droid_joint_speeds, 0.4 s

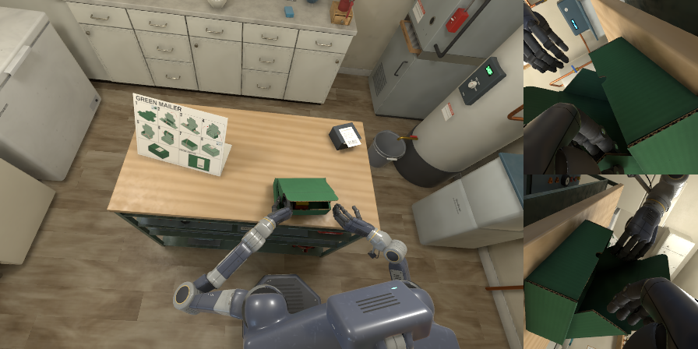R joints 102 38 -92 135 77 -49 -103, 434 -160 1012, 96 8 -28, -6 100 6, 70, tips 15 4 124, 21 89 125, 4 89 126, -12 90 122, -28 91 108. L joints 77 54 -99 125 44 -25 -71, 490 101 988, 97 -8 -23, 8 100 0, 0, tips 15 -39 122, 21 -51 125, 4 -51 123, -12 -50 120, -28 -52 109. Torso joints 521. Base. Camera 108 287 1972, 45 -9 -89, -3 -100 9

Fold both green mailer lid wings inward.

[-0.18, 0.11, 0.38, 0.01, 0.09, -0.09, 0.43, 0.27, 0.000, 0.000, 0.000, 0.000, 0.000, 0.000, 0.000, 0.000, 0.000, 0.000, 0.000, 0.000, 0.000, 0.000, 0.000, 0.00, 0.00, 0.00, 0.00, 0.00, 0.00, 0.00, 1.00, 0.000, 0.000, 0.000, 0.000, 0.000, 0.000, -0.001, -0.003, 0.002, 0.000, 0.000, 0.000, 0.000, 0.000, 0.000, 0.000, 0.000, 0.000, 0.000]
